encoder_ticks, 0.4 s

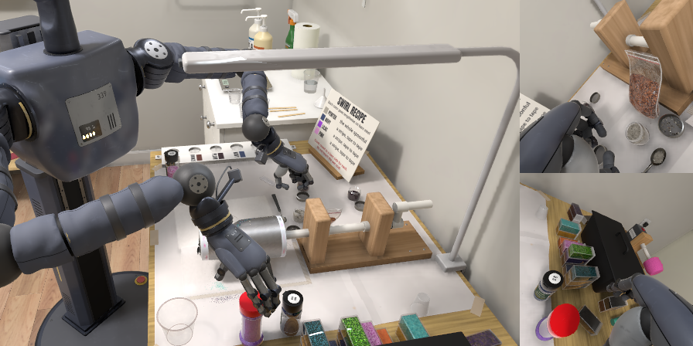R joints 79 31 -78 97 48 -82 60, 615 -99 191, 1 -6 -100, 100 6 0, 96, tips 15 -12 123, 21 106 124, 4 106 125, -13 107 122, -28 104 102. L joints 56 72 -78 126 30 -82 91, 462 351 83, 0 7 -100, -86 -52 -4, 11, tips 17 -29 106, 18 -65 108, 6 -43 74, -10 -40 66, -22 -39 60. Torso joints 660. Base. Camera 921 -548 811, -45 70 -56, 83 56 3
2948,2399,1162,3148,2589,1120,2731,96,15,-12,123,21,106,124,4,106,125,-13,107,122,-28,104,102,2687,2866,1161,3478,2389,1116,3084,11,17,-29,106,18,-65,108,6,-43,74,-10,-40,66,-22,-39,60,660,0,0,2048

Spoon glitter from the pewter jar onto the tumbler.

2948,2399,1162,3147,2589,1120,2731,96,15,-12,123,21,106,124,4,106,125,-13,107,122,-28,104,102,2588,2868,1135,3510,2304,1065,3307,10,17,-29,107,18,-65,108,6,-43,74,-10,-40,67,-21,-39,60,660,0,0,2048
